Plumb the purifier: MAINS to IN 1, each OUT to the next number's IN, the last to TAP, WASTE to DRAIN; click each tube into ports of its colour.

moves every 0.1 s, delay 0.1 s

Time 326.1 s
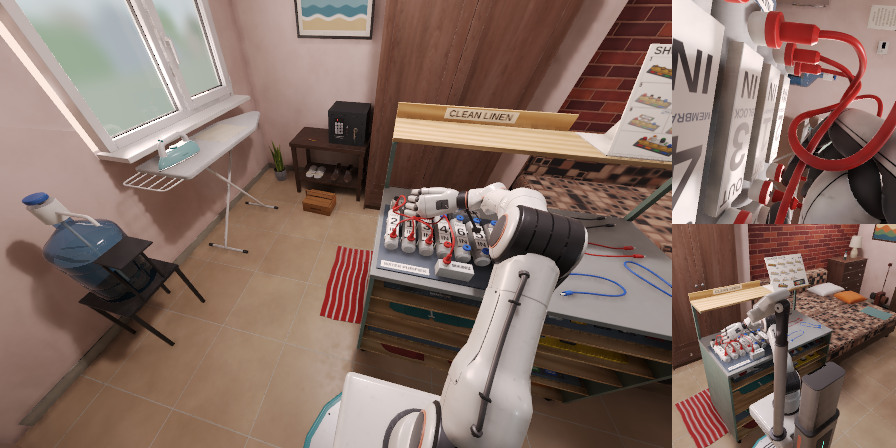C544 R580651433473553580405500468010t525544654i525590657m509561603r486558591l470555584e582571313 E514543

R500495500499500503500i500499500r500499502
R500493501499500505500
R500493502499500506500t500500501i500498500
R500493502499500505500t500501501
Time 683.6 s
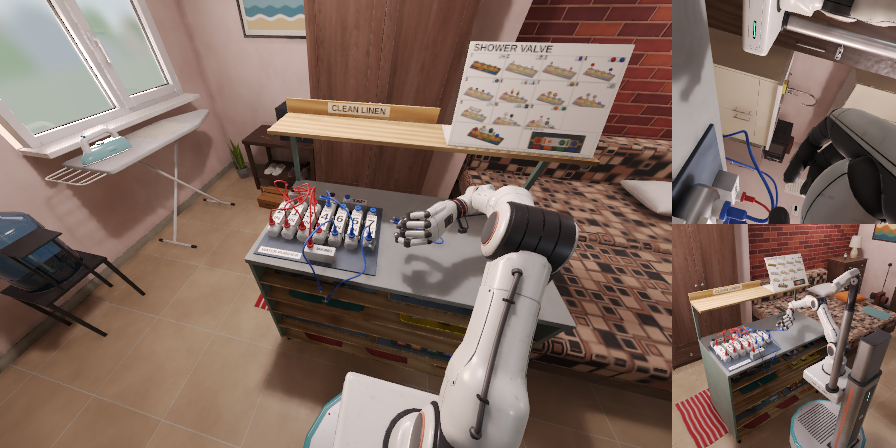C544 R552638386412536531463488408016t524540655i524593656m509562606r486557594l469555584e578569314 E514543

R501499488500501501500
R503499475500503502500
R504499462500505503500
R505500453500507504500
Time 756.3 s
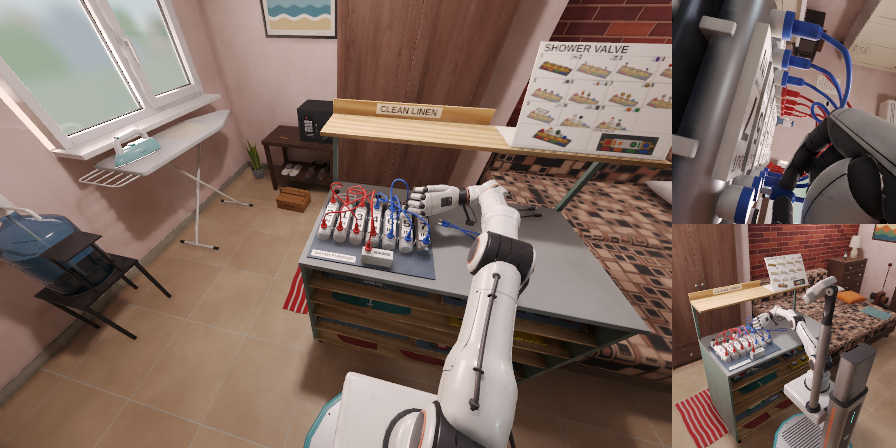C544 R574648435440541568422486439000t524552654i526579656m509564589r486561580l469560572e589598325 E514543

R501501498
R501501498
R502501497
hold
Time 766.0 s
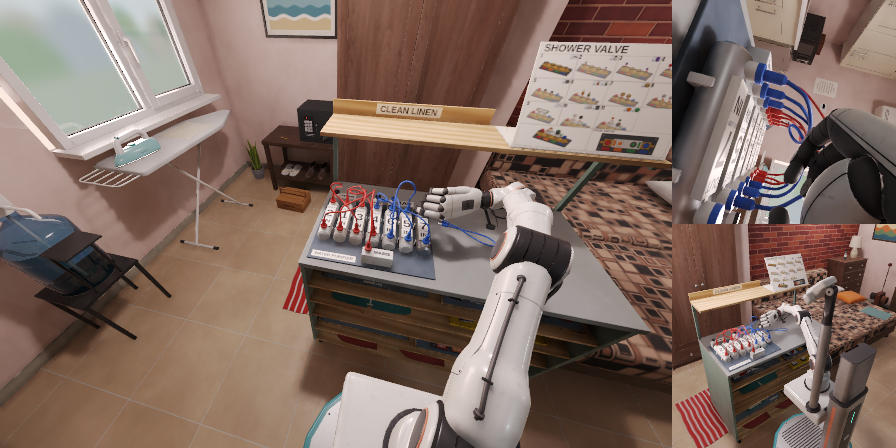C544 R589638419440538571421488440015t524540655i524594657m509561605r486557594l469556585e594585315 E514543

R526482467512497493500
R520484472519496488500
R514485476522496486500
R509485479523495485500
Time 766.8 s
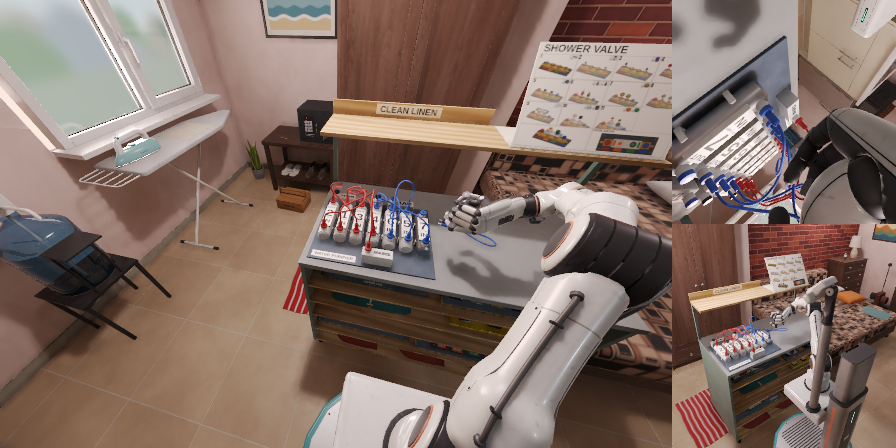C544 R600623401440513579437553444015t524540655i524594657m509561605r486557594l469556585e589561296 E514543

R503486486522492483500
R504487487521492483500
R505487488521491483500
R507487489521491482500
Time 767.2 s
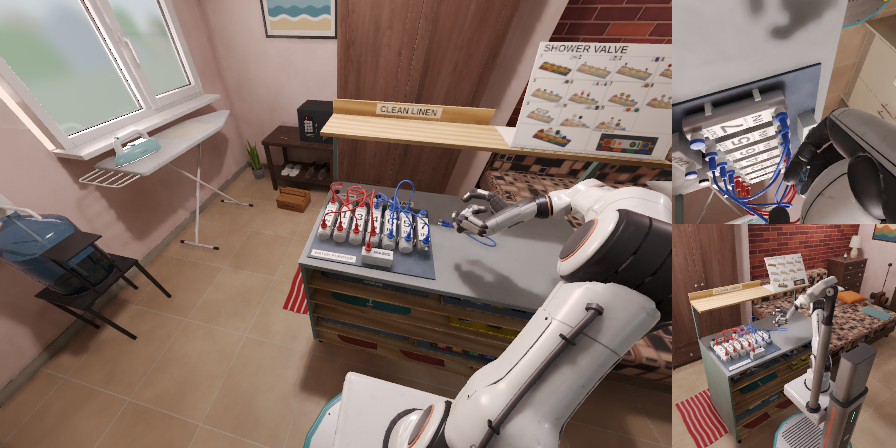C544 R602617395432503573461583460015t524540655i524594657m509561605r486557594l469556585e585553289 E514543

R510489491520491482500
R512490493519490481500
R514493495518489481500
R516495498518489481500
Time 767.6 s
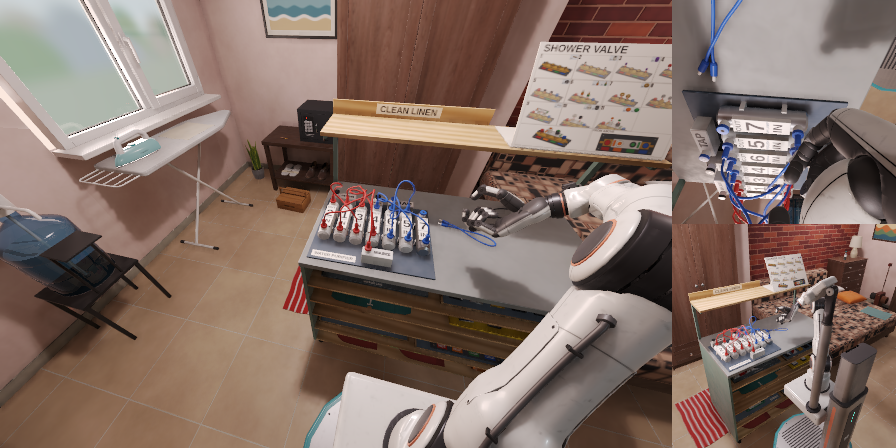C544 R606614392423502564487597481015t524540655i524594657m509561605r486557594l469556585e583551285 E514543

R517497500518489481500
R516498502517489480500
R515500504516489480500
R515501505516488479500
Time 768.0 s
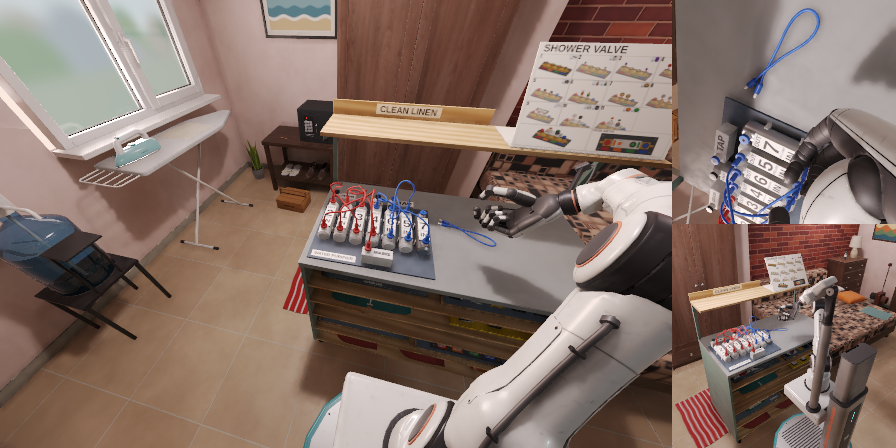C544 R613614392414512549520597511015t524540655i524594657m509561605r486557594l469556585e585551285 E514543

R515503506515488479500
R514504507515488479500
R513506508514487479500
R511506509513487478500
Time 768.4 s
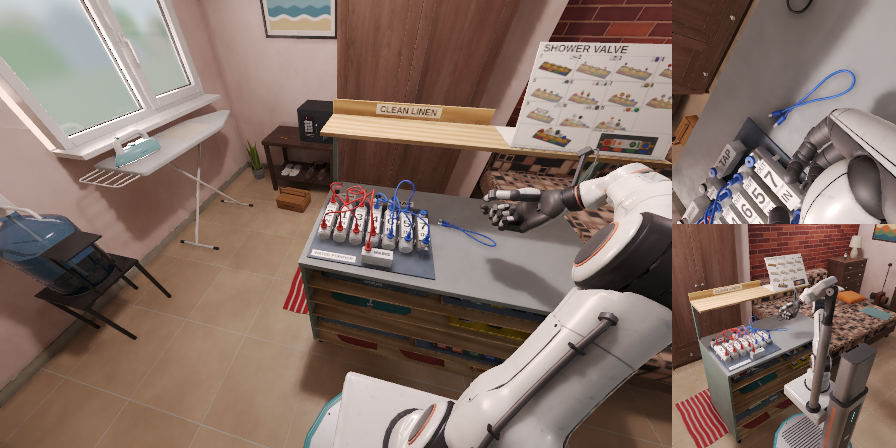C544 R619617394411528537541584535015t524540655i524594657m509561605r486557594l469556585e586553286 E514543

R510507510512487478500
R508508511512487478500
R508510511511487478500
R507510511510487477500
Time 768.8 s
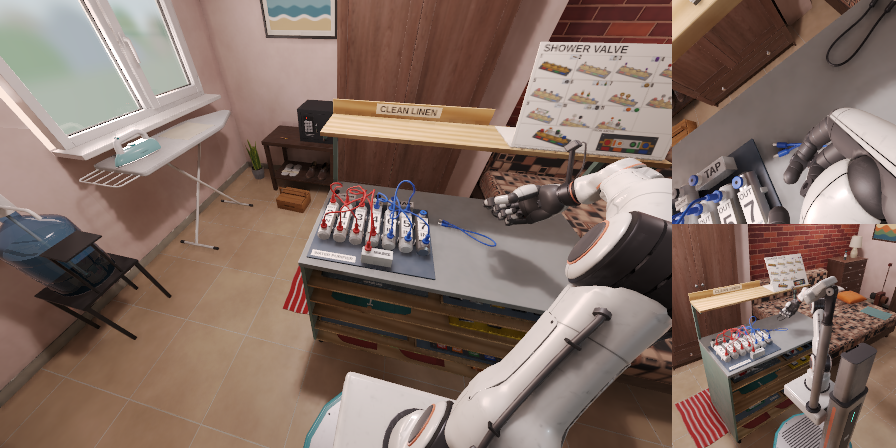C544 R624622398417551524554560559015t524540655i524594657m509561605r486557594l469556585e586554288 E514543

R506511512509486477500
R505512513508486477500
R505513513507486476500
R504513513507486476500
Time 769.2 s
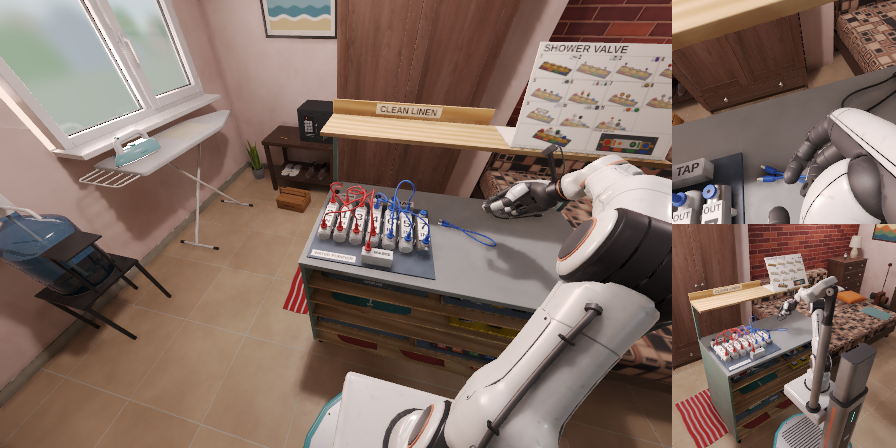C544 R629628403435574515554532578015t524540655i524594657m509561605r486557594l469556585e585554290 E514543

R504515514506486476500
R504518514505486476500
R503520514504487477500
R501522512503489479500
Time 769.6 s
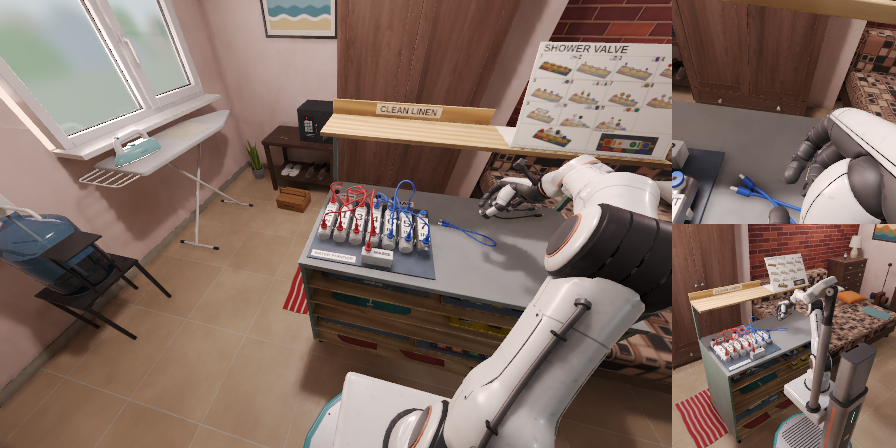C544 R633636408461592510542508591015t524540655i524594657m509561605r486557594l469556585e583555292 E514543

R497522507502493486500
R495518503502496493500
R496509500501499497500
R498502499
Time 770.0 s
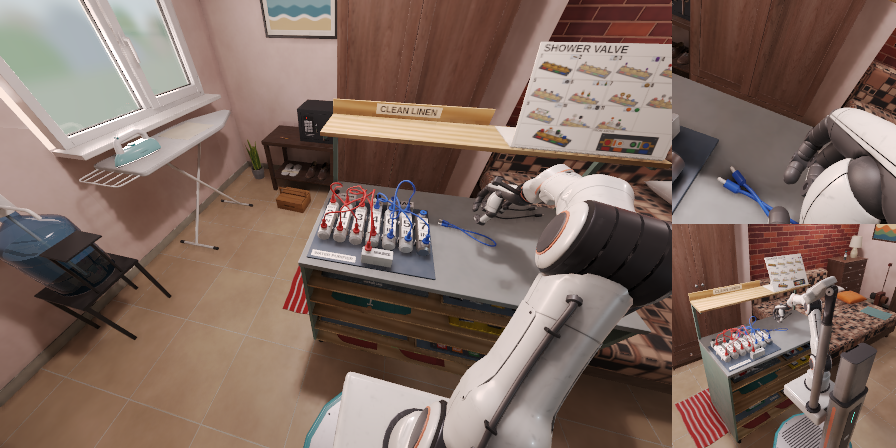C544 R633645411478597509533499595015t524540655i524593657m509561605r486557594l469556585e581555294 E514543

hold
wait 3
R499499500
hold
hold
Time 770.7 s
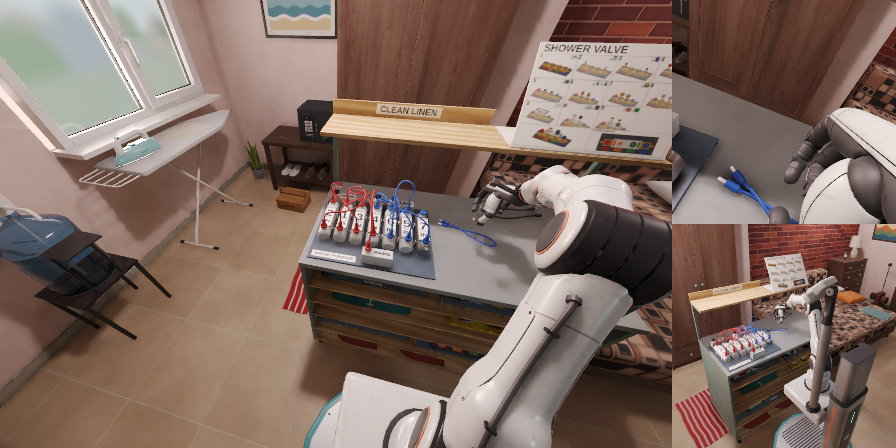C544 R633645412478597509533499594015t524540655i524593657m509561605r486557594l469556585e580554294 E514543

hold
R497502508500502500500t499495500i499504500
R494505517500505499500t498489503i498510503
R490509526500509499500t495486512i497514513
R489510531501513498500t497487518i498510517
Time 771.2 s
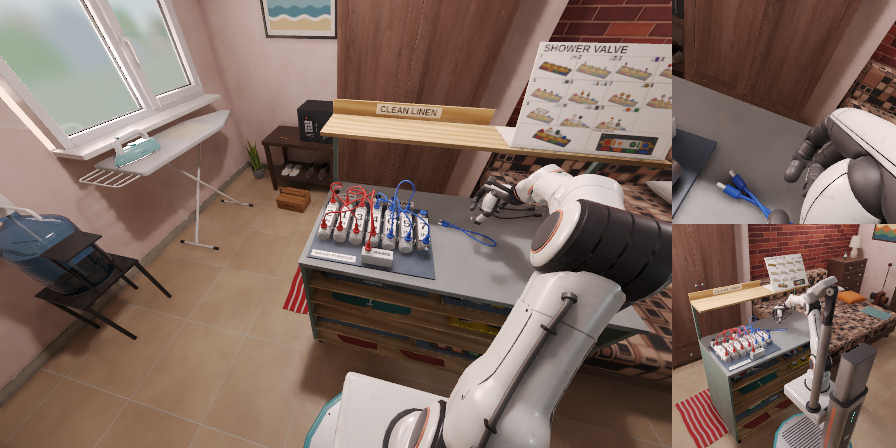C544 R632647417479597510538499593027t523533657i523601659m509561605r486557594l469556585e580556298 E514543

R488511532501515498500t500492515i500504512
R488510531501516498500i500503506
R489511530501515498500t501497502i500503502
R490512530501514497500t500499500
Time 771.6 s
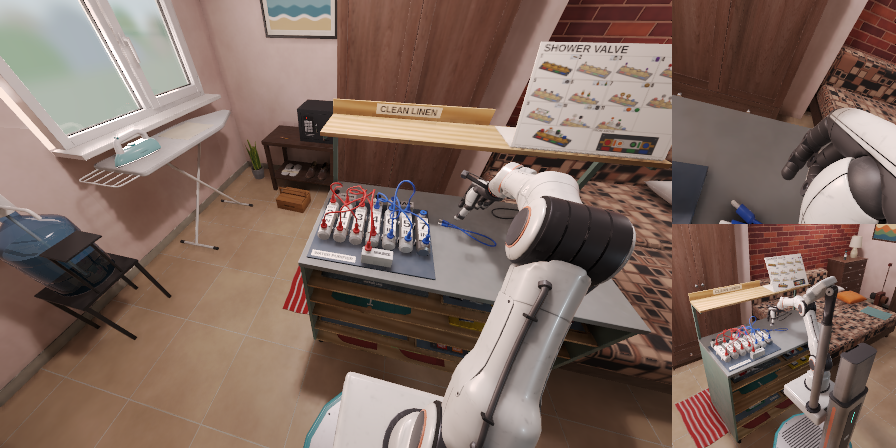C544 R628652429482597514555498584042t522522674i522609674m509561605r486557594l469556585e577559303 E514543

R491515523501512497500t500501499
R494517512501508498500
R498517503501505499500t500499500
R500516500
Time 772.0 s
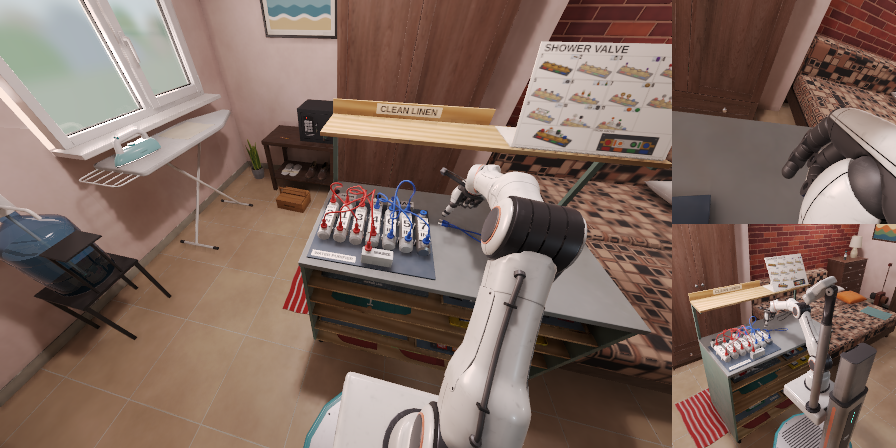C544 R625659439488598517568496573042t522523674i521611675m509561605r486557594l469556585e574565311 E514543

R500511500t499499501
hold
hold
hold
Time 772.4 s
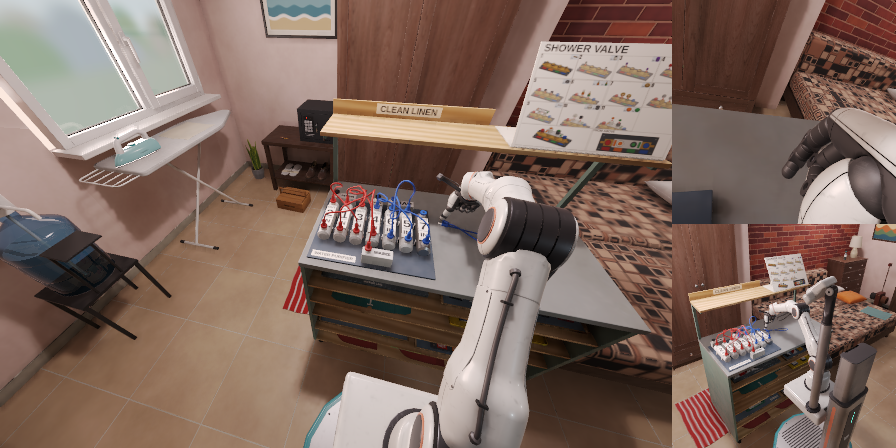C544 R625664439488598517569496572044t521521675i521611675m509561605r486557594l469556585e574566312 E514543

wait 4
R500503499
R500506499
R500508500
R500506500
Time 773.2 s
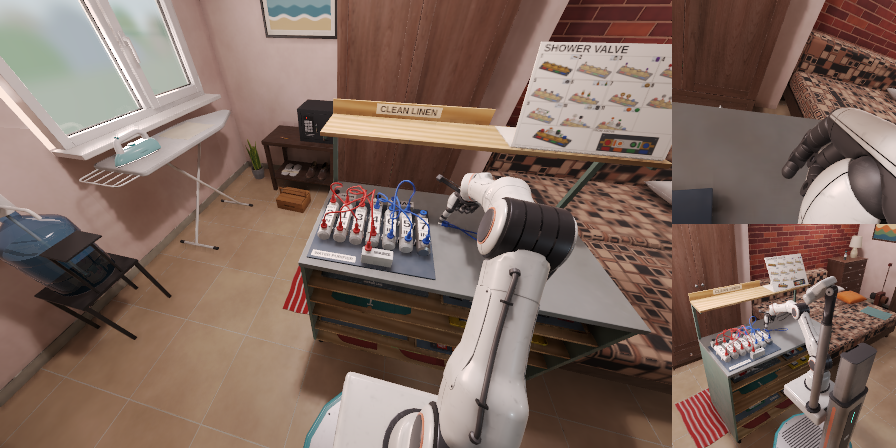C544 R625665439488598517569496572043t521521675i521611675m509561605r486557594l469556585e574566312 E514543

R500503500
hold
hold
hold
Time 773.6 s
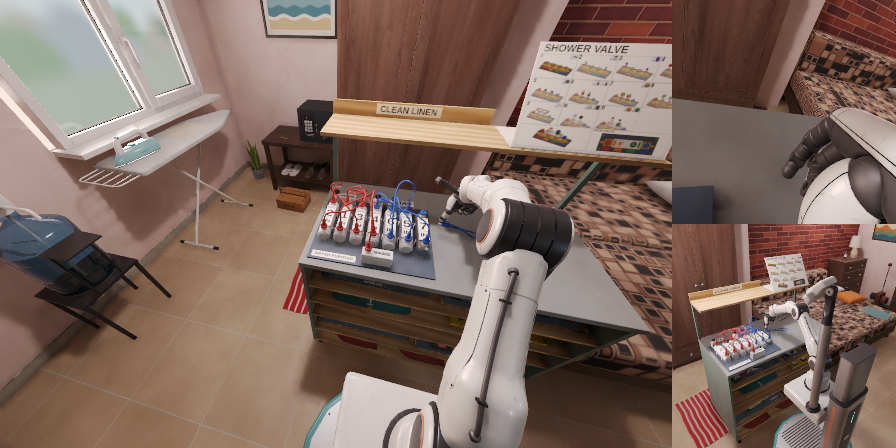C544 R625667440488598518569495572043t521522675i521611675m509561605r486557594l469556585e575567313 E514543

R499500499
R499503499
R500504499
R500505499
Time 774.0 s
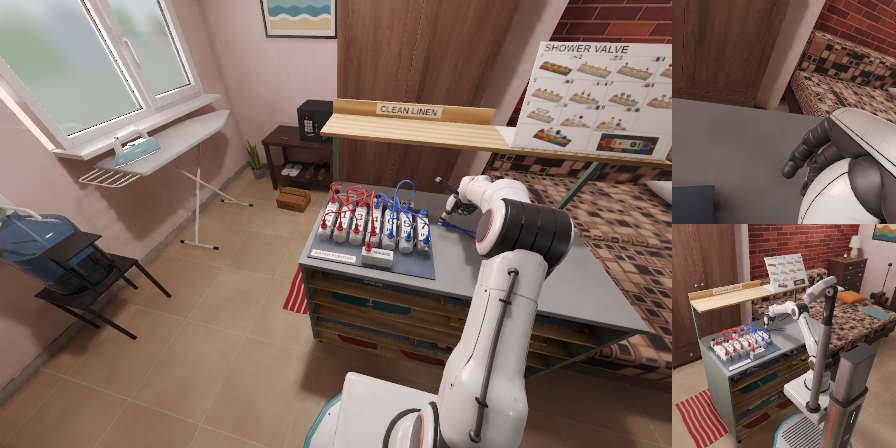C544 R625668440488598518569495572043t521522675i521611675m509561605r486557594l469556585e575567313 E514543

R500504499
R500504499
R500499499t496500499
hold
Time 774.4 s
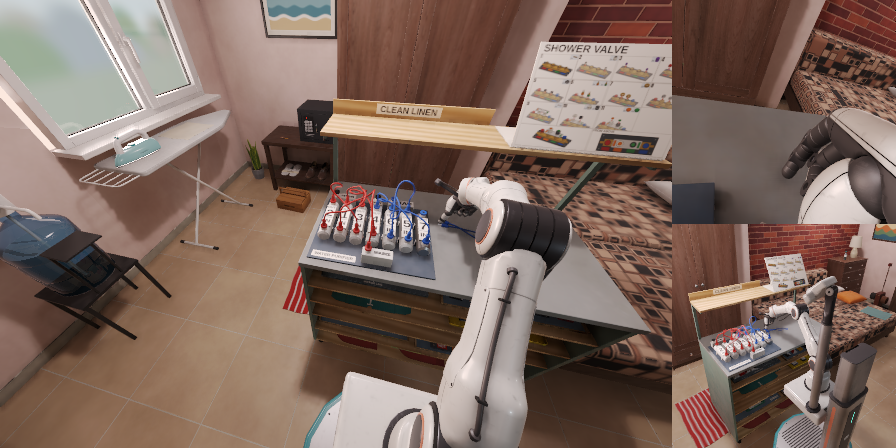C544 R625669440488598517569496572043t521522675i521611675m509561605r486557594l469556585e575568314 E514543

Rt496500499
Rt501500500
hold
Rt502501500
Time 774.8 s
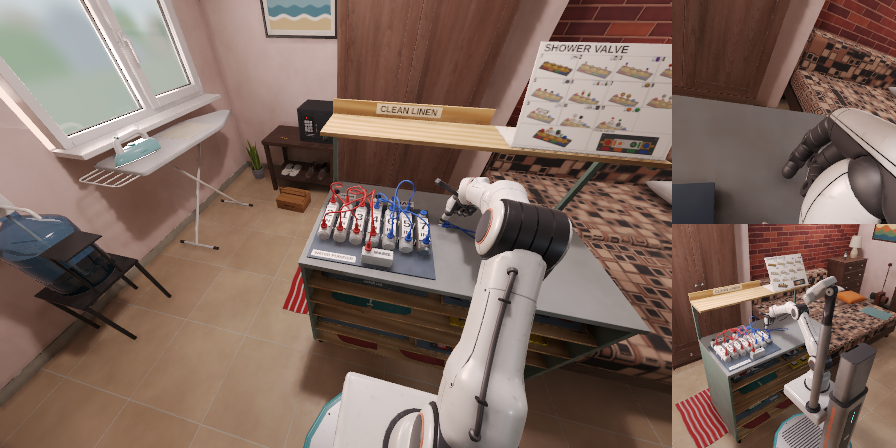C544 R625669439488598517569496572043t518522674i521611675m509561605r486557594l469556585e575568313 E514543

R499499497t500501500
R498498492t502499500
R496498486t500499500
R495498482t501498500
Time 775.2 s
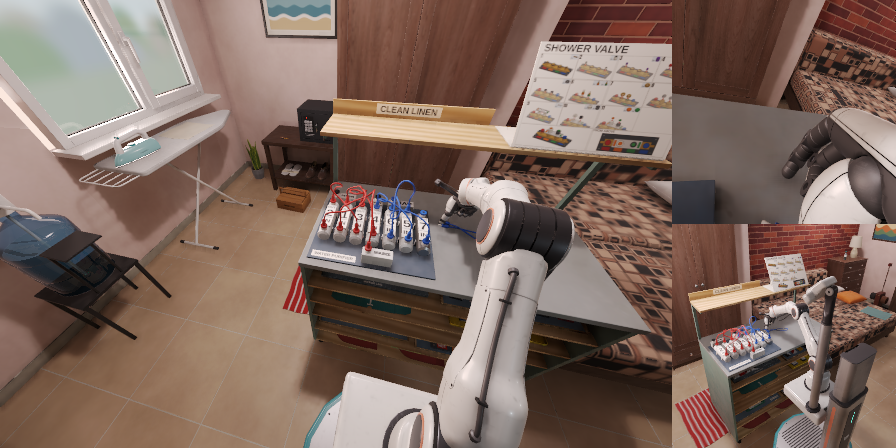C544 R624669437488598518569495572043t520522674i521611675m509561605r486557594l469556585e574565311 E514543

R494499481t501499501
R493499482
R494499486
hold
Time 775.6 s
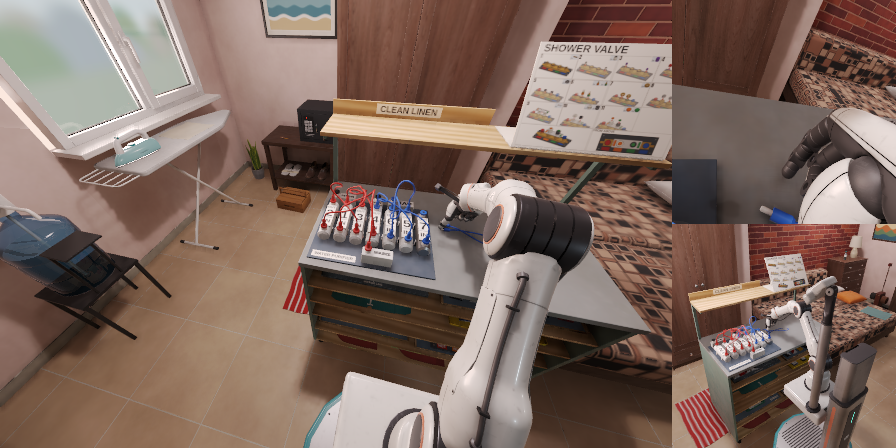C544 R622669430488598518569495572044t521521675i521611675m509561605r486557594l469556585e572560307 E514543

hold
hold
hold
Rt500502497i500496492
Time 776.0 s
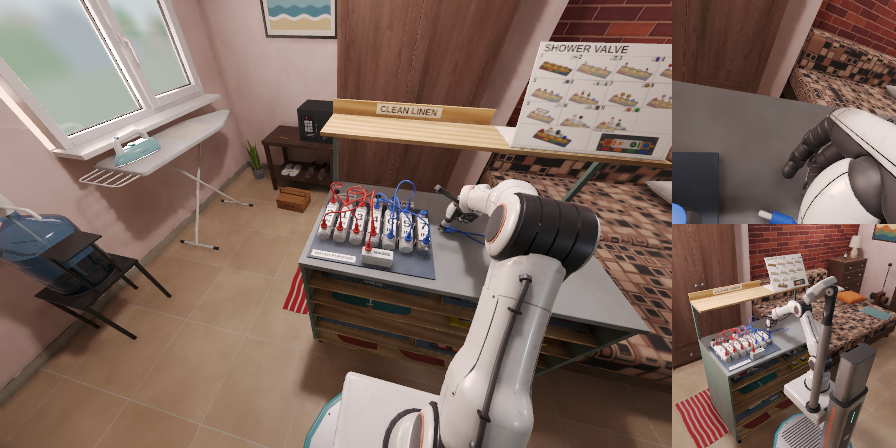C544 R621669429488598518569495572044t522521675i521611675m509561605r486557594l469556585e572560307 E514543

R502498501499499501500t501506491i502490482
R505498503t501510482i502489483
R505499503498499501500t501508483i502490490
R503500502t501509489i501490497
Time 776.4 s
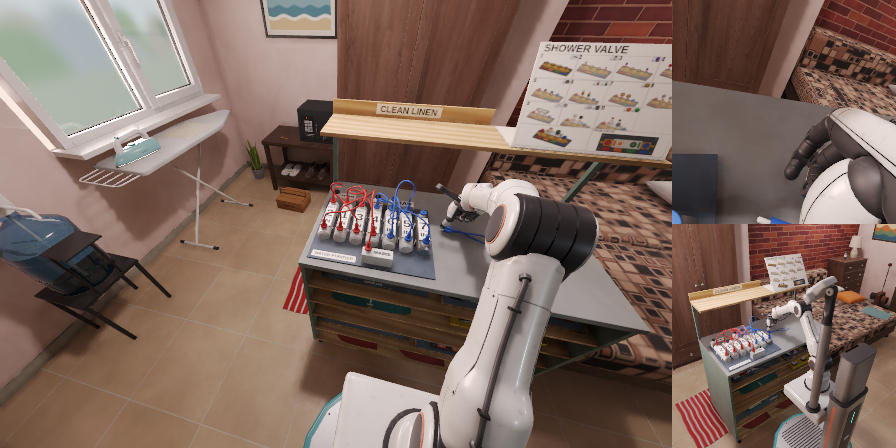C544 R623668430487598516569497573029t523531661i523600658m509561605r486557594l469556585e573562308 E514543

R502502500499500501500t502510496i501494499
R501504499t501508499i501495500
R500504499
R500504499t500502500
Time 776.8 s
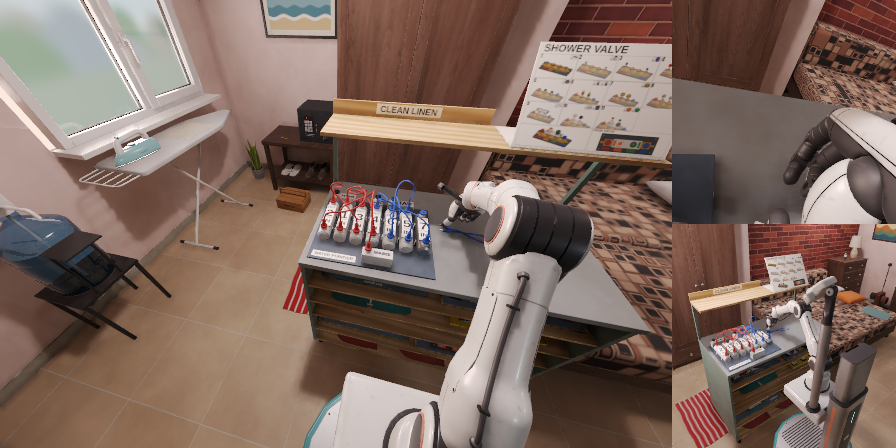C544 R623670431486598514568499573015t524540654i525592656m509561605r486557594l469556585e574563309 E514543

R500504499i500499500
R500505499
R500505499t500499500i500498500
R500505499t500501499i500495498m500500498r500500498l501500498
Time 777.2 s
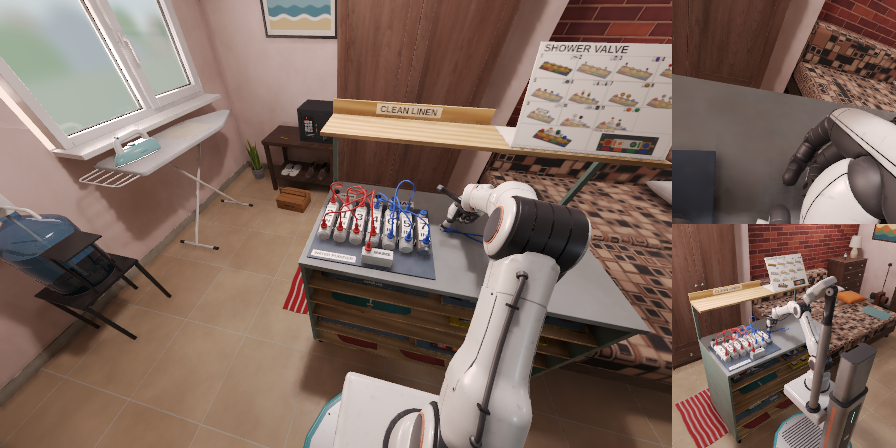C544 R624672431486598515568499573012t524543654i525590657m509561605r486557594l469556585e574564310 E514543

R499498499t500505499i501492497m500500495r500500496l501501496
Rt501508498i502491496r500500496
Rm500500495r500500496l501501496
Rt500506499i500497499m500500496r500500496l501501497
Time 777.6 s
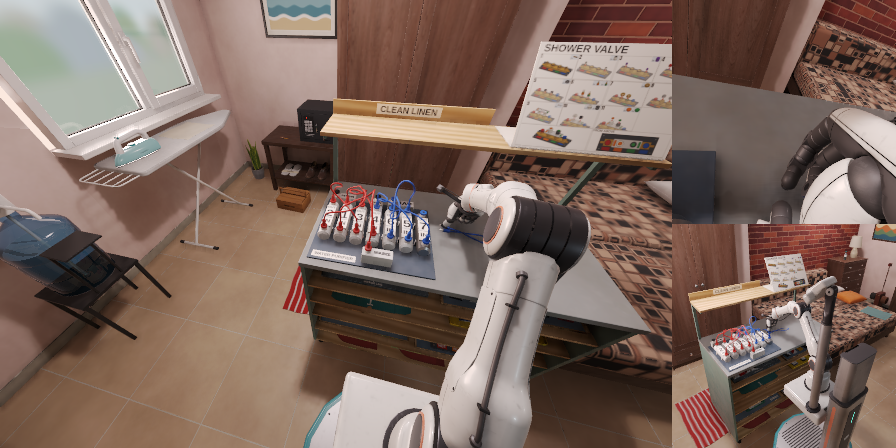C544 R623671431486598514568499573001t525549652i526581653m509561600r486557590l470557581e574564310 E514543

R500499499m500500496r500500496l501501497
Rt500502500m500500496r500501496l500501497
R500500499t499490504i498510504m500500504r500500504l500500504
R500502499501500500500l499499505
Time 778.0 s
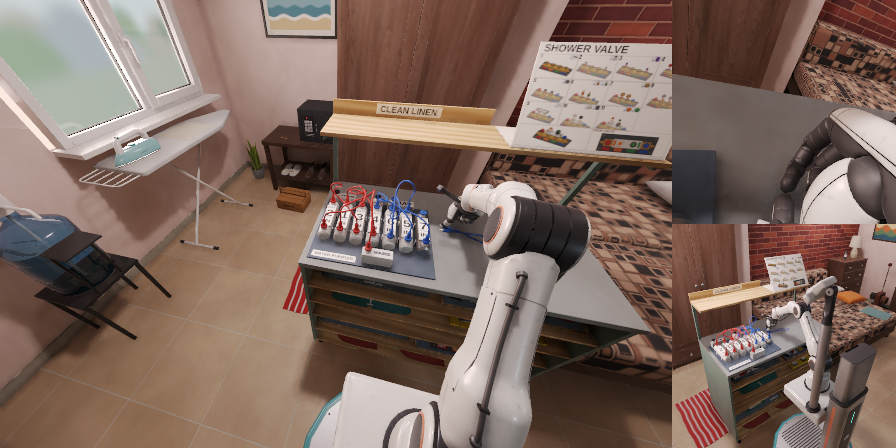C544 R623672431486598515568499573000t525553651i526580653m509561595r486558585l470558577e574564310 E514543

R500504498t499492503l500499504
R500505498t500497501m500500503r500500503l500499502
R499499499t500497501m499500503r500500503l500499502
Rm499500503
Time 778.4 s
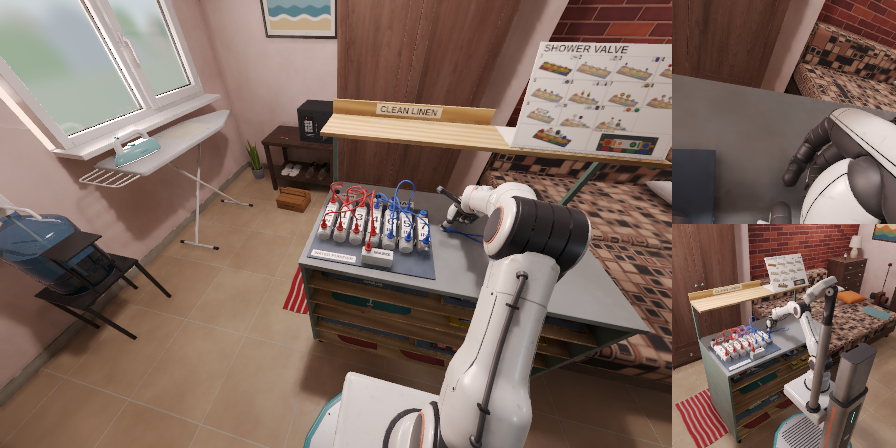C544 R624672431486598515568498573008t525546653i525590657m509561601r486557592l469557582e575564310 E514543

Rm500500503l501499501
Rm500501503l501499501
hold
Rt499499501
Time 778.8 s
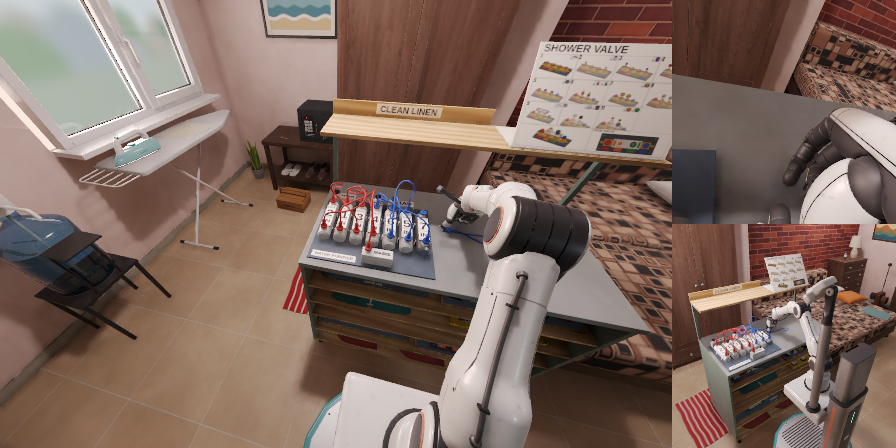C544 R623672431486598515568499573011t525543654i525590657m509562605r486557594l470555584e574563309 E514543

R500498499
R500495499
R501494496501501499500
R500493491503501497500
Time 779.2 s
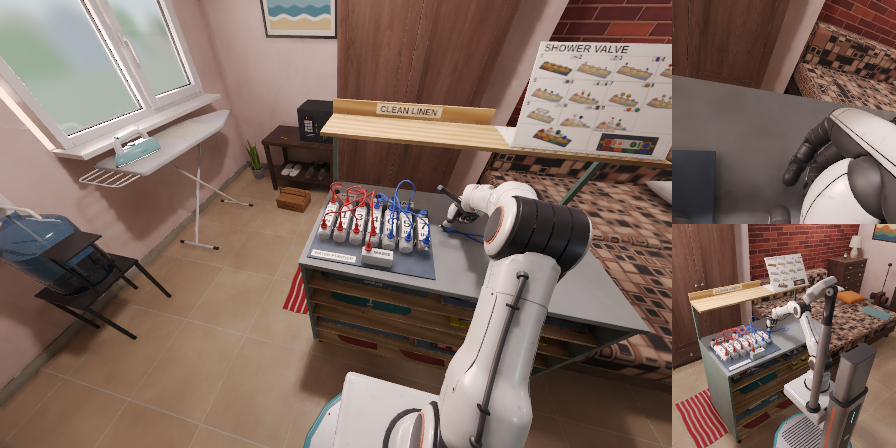C544 R623671430486598515568498573012t524543655i525590657m509562605r486557594l470555584e574563309 E514543

R500494487505502495500t500501500
R499495485505502495500t500501499
R498496487505501496500
R498497491504501497500
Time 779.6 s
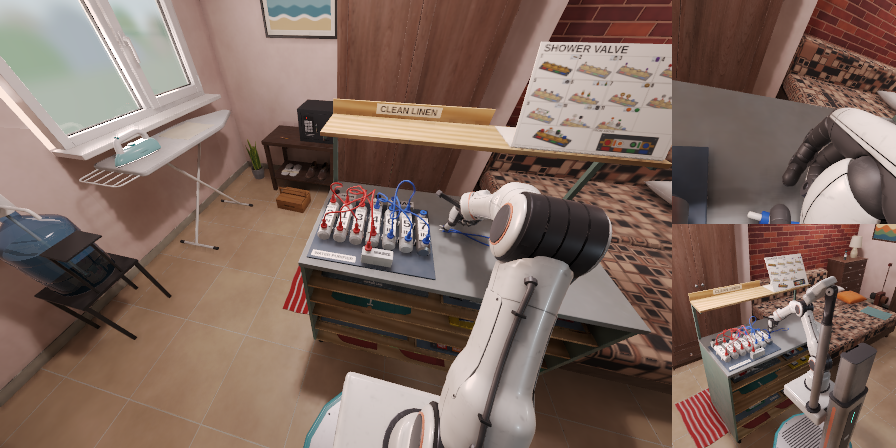C544 R624669426493597522570489571011t524543655i525590657m509562605r486557594l470555584e572558305 E514543

R498498494502501498500
hold
hold
hold
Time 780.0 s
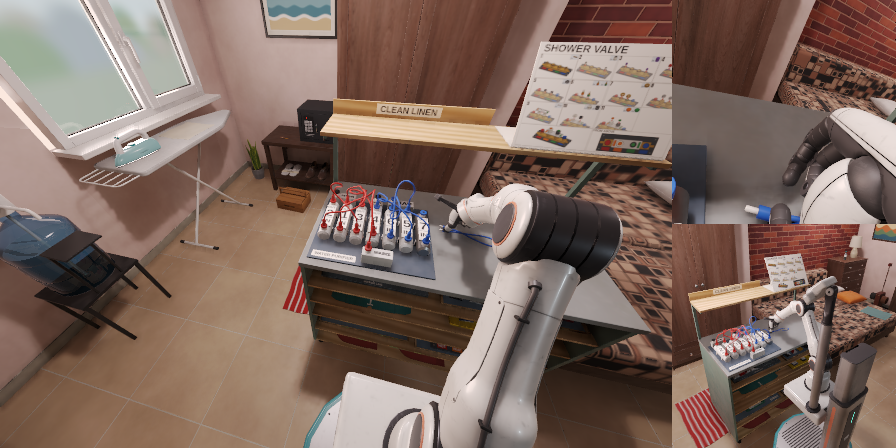C544 R623668424495597525570485570011t524544654i525590657m509562605r486557594l470555584e571556302 E514543

hold
hold
R499501498
R499503498
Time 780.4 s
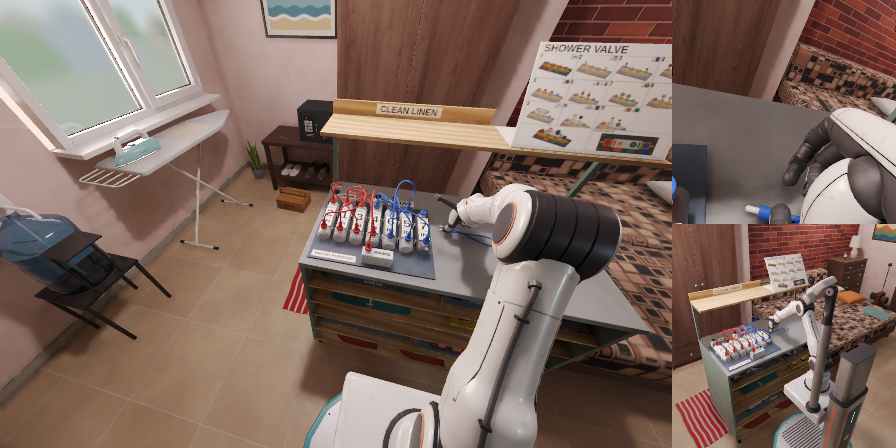C544 R623668424495597525570485570011t524544654i525590657m509562605r486557594l470555584e571556302 E514543

R499503498
R499503497501500499500
R499503497
R499503497
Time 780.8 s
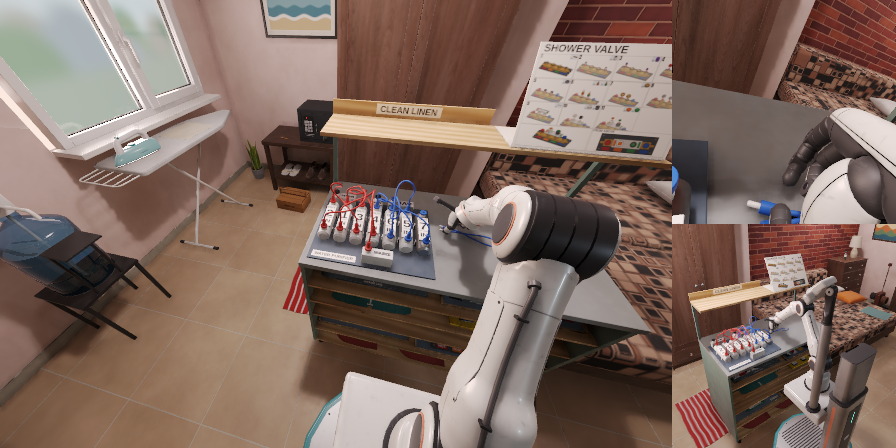C544 R623670423496597525570485570011t524544654i525590657m509562605r486557594l470555584e571556302 E514543

R500503498501500499500
R500499499500500500500t500499501
hold
hold
